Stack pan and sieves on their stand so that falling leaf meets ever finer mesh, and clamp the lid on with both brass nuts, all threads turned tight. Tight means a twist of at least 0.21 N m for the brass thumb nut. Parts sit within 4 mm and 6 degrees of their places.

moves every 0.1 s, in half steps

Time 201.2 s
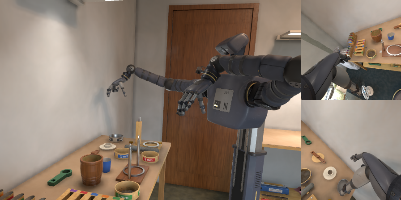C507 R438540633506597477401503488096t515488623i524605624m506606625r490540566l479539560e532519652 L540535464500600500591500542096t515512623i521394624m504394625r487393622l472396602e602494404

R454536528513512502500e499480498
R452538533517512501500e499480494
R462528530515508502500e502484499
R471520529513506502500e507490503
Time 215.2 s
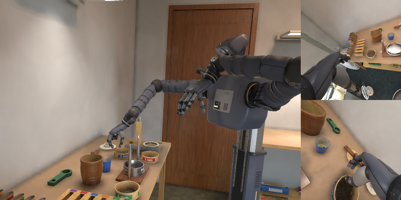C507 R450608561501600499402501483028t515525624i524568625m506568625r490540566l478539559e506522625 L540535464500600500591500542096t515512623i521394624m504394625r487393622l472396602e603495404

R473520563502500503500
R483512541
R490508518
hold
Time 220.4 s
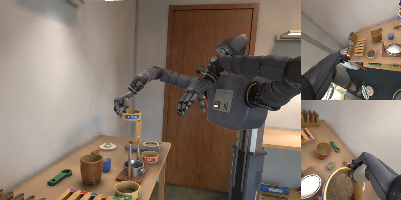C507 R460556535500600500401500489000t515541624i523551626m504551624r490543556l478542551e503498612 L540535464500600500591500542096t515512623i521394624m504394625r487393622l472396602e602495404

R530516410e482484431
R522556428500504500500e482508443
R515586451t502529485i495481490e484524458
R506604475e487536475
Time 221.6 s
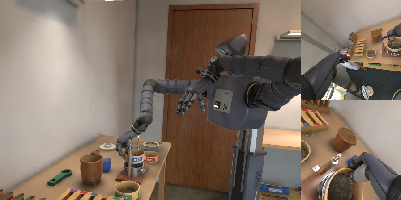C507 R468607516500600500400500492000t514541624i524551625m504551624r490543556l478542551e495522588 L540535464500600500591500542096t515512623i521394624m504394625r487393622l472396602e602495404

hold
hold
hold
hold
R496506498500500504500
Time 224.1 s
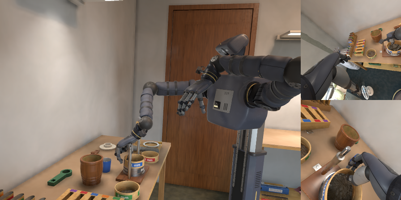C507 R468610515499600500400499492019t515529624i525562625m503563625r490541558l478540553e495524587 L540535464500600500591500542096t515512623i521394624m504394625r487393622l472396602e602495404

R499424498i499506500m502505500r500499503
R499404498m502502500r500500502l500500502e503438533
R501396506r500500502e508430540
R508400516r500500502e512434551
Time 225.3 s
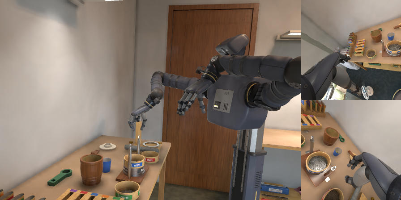C507 R483578549499600500401499485028t515525624i524568625m506568625r490541566l479539560e510508629 L540535464500600500591500542096t515512623i521394624m504394625r487393622l472396602e602495404

R525582562499496498500
R520594549
R512602532500498500500e526554531 Le504492502
R505604520e514550515
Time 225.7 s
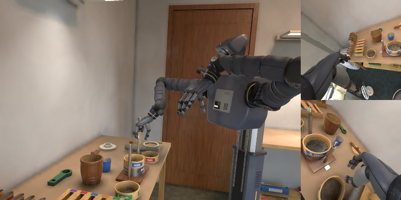C507 R489597560499600499402499482028t515525624i524568625m506568625r490541566l479539560e516519638 L540535465500600500591500542096t515512623i521394624m504394625r487393622l472396602e602495404

R500588512e504534502
R499562503e501524497
R499532498
R499512498
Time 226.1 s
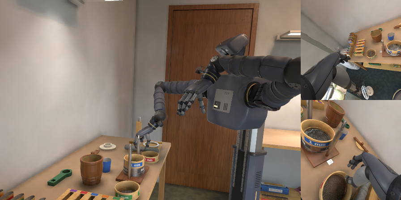C507 R489611561499600499402499482028t515525624i524568625m506568625r490541566l479539560e514525636 L540535464500600500591500542096t515512623i521394624m504394625r487393622l472396602e602495404

hold
hold
R496522500t500504500i500496500m500496500
R496542500i500495500m500495500
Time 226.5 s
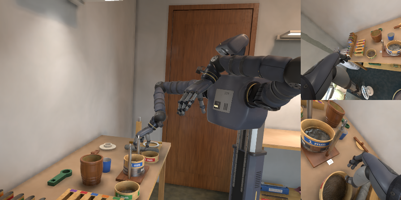C507 R489613562499600499402499482027t515526624i524567625m506568625r490541566l479539560e514526635 L540535464500600500591500542096t515512623i521394624m504394625r487393622l472396602e602495404

R497552499t500504500i500495500
R498550497t500504500i500495500m500495500
R499542498i500495500m500495500e505522501
R497530499t500503500i500495500m500495500e511522507
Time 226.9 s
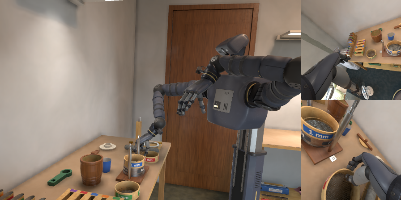C507 R489623561499600499402499482015t515531624i524561626m506561625r490541566l479539560e512531632 L540535464500600500591500542096t515512623i521394624m504394625r487393622l472396602e602495404

R497516499t500504500i500494500m500495500
R497506499i500494500m500495500
Rt500504500i500494500m500495500
Rt500504500i499495500m500495500
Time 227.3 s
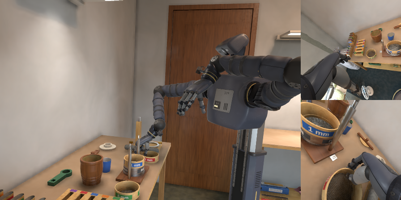C507 R489624561499600499402499482005t515535624i524554626m506555625r490541566l479539560e512533632 L540535464500600500591500542096t515512623i521394624m504394625r487393622l472396602e602495404

Rt500504500m500495500
Rt500504500
R497506499t500501500i500497499m500499499
R497504499t501512496i498492497m500495497r500500499l500500498
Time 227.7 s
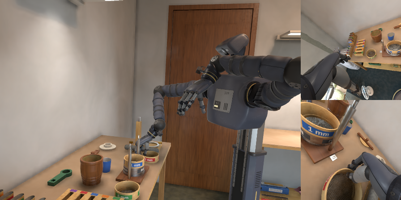C507 R489624561499600499402499482000t515537625i524551626m506551625r490541566l479539560e512533632 L540535464500600500591500542096t515512623i521394624m504394625r487393622l472396602e602495404

R499500498t503524489i497487494m499490493r500500497
R499490498t504531484i495484492m499486491l501500497
R498474501m499487492r500500497
R498460501i494485493m500487492r500500497l501501497
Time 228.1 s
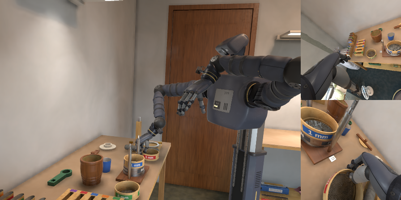C507 R489620562499600499402499482000t515539624i526548625m505550624r490540563l479539557e513531634 L540535464500600500591500542096t515512623i521394624m504394625r487393622l472396602e602495404

R499454498i494486494
R499456498502500499500r500500497l500500498
R496474498i495484493m500487493r500500497l500500498
R496494498t504528486i499480491l500500498
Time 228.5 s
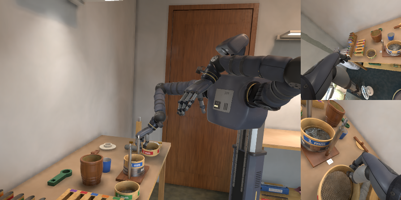C507 R489612562499600500402499482000t516540623i519552626m505548623r490540560l479539554e515528637 L540535464500600500591500542096t515512623i521394624m504394625r487393622l472396602e602495404

Ri499479490m500490495r500501497l500501498
Rt501529486i495483492l500501498
R499500498
R499482498
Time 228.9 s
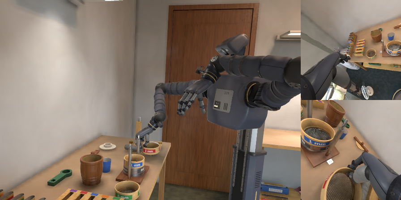C507 R489611561499600500402499482000t517539624i524550626m507549624r490541557l479541552e515528637 L540535464500600500591500542096t515512623i521394624m504394625r487393622l472396602e602495404

R497458499m498488493r499501499l500501499e520478525
R497430499e526468531
R497410499e532464537
R495402491
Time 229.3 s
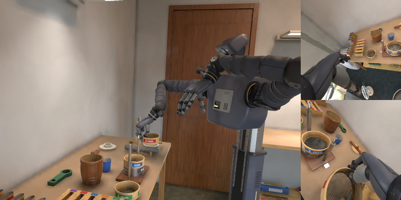C507 R489594561499600500402499483000t517539624i524550626m507549624r490542556l478542551e518522641 L540535464500600500591500542096t515512623i521394624m504394625r487393622l472396602e602495404

R490404480
R482410466500502500500
R475418450500504500500
R466430436501504497500t500529485r500501500
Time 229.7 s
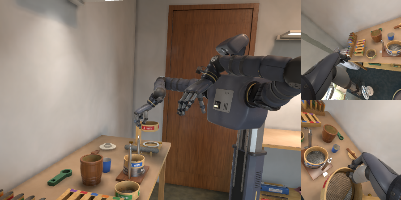C507 R485574553499600500401499484000t517539624i524550626m507549624r490542556l478542551e515516637 L540535465500600500591500542096t515512623i521394624m504394625r487393622l472396602e602495404

R463442427501504497500e458458441
R462446420500504500500
R460448419500506500500
R459454417500506500500
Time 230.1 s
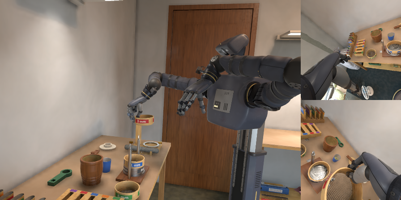C507 R477561536500600500401500488000t516539624i524550626m507549624r490543556l478542551e505508621 L540535464500600500591500542096t515512623i521394624m504394625r487393622l472396602e602495404

R457462416500504500500
R458492418500504500500
R461528423500506500500e478498429
R471566445e485516451
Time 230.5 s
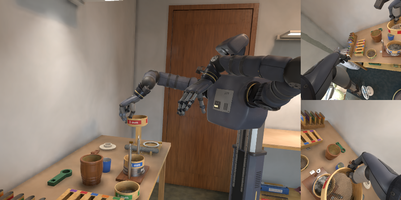C507 R469562519500600500400500492000t516539623i524550626m507549624r490543556l478542551e498506602 L540535464500600500591500542096t515512623i521394624m504394625r487393622l472396602e602495404

R482594471e491530477
R491606489
R495606499
R497606499498500501500
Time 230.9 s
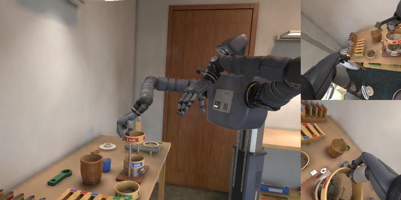C507 R467584517500600500400500492000t516539624i524550626m507550624r490543556l478542551e496516596 L540535465500600500591500542096t515512623i521394624m504394625r487393622l472396602e602495404

R499602498e500542500
R497582499e501528497
R497556499e501516502
R499530498
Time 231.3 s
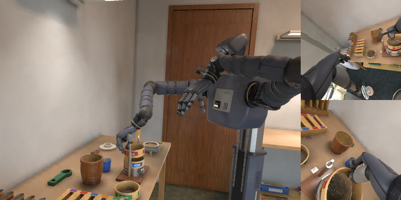C507 R467600517500600500400500492000t516539624i524550626m507550624r490543556l478542551e495524593 L540536464500600500591500542096t515512623i521394624m504394625r487393622l472396602e602495404

hold
R497502499t499529486i495484493m498489494
hold
R497504499
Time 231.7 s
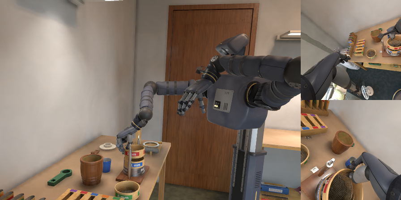C507 R467600517499600500400499492000t516539624i525548625m508550625r490543556l478542551e495525593 L540535464500600500591500542096t515512623i521394624m504394625r487393622l472396602e602495404

R497504499501500506500t499530485i495487494
R499504498503500512500
R501508497501500513500
R501510497502500511500t504531485i500484492m497488492
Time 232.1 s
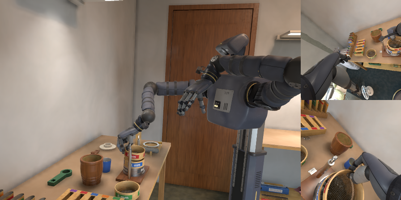C507 R467601517491600501401491492000t513537624i518548625m507548624r490543556l478542551e495526592 L540535464500600500591500542096t515512623i521394624m504394625r487393622l472396602e602495404

R501512497501500506500i501485493
R501514497
R499514498501500497500i497484492m498486491
R499514498501500495500t504530486
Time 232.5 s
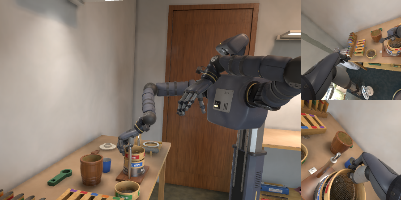C507 R468602516490600501401491492000t513539624i522548625m507550624r490543556l478542551e495527591 L540535464500600500591500542096t515512623i521394624m504394625r487393622l472396602e602495404

R496516498500500493500
R493516497499500491500
R495514499t505530486
hold
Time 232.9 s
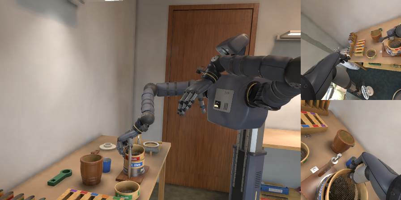C507 R468604516495600501400495492000t513538624i524547625m507550624r490543556l478542551e495528591 L540535464500600500591500542096t515512623i521394624m504394625r487393622l472396602e602495404

Rt506530486i494484492
hold
R497504499t507530486i494483491
R497496499
R496484500
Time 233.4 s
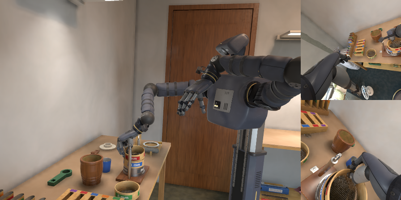C507 R468603516495600501400495492000t513538624i523547625m507550624r490543556l478542551e495527591 L540535464500600500591500542096t515512623i521394624m504394625r487393622l472396602e602495404

R497478499t508530486m497486492
R499478498
R496486498t509531485i495483491e500480512
Re500482507
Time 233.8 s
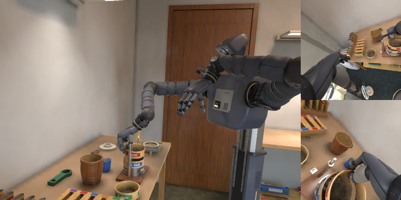C507 R467599516494600501400495492000t513538624i523547625m507550625r490543556l478542551e495525593 L540535464500600500591500542096t515512623i521394624m504394625r487393622l472396602e602495404

hold
hold
R498506492495500499500t510531485i495482490
R497510488489500497500
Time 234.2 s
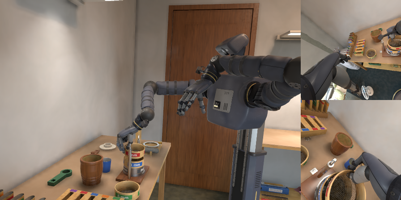C507 R467599516495600499400495492000t513538624i523547625m507550625r490543556l478542551e495524592 L540535464500600500591500542096t515512623i521394624m504394625r487393622l472396602e602495404

R497514488487500498500
R497516490490500499500
R499516494t511531485
R501514497
